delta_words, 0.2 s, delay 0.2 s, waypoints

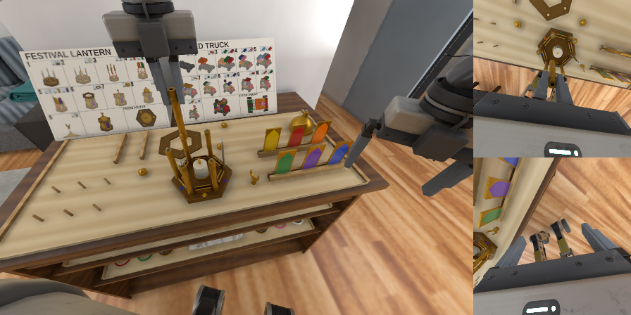R 265 235 190, 0 100 0, 87 0 -50, 110. L -118 151 303, -1 100 -1, 98 1 22, 16. Base. Head 12 46. Camera 429, 0 72 70, 100 0 0

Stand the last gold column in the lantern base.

R right 1 near 1 tipaway 0 L right 47 up 9 away 16 tipaway 0 close 6 B500500500 E500500
